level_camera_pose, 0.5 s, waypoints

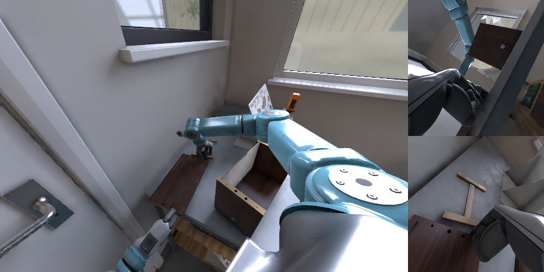R -1 511 491, -9 97 -23, 67 23 71, 0, tips 21 44 80, 16 54 126, 6 44 74. L -104 517 223, 29 51 81, -52 80 -31, 0, tips 21 -43 80, 18 -42 122, 6 -44 74. Base. Head -44 37. Camera 1309, 0 59 80, 100 0 0
R500628373491597477567523571000t500500500i500500500m500500500 L474629306529551581448580469000t500500500i500500500m500500500 B500500500 E500500

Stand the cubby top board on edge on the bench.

R500622370487597478565525572000i505477491 L475622306530550581448580469000t500499500i496476505 E501500
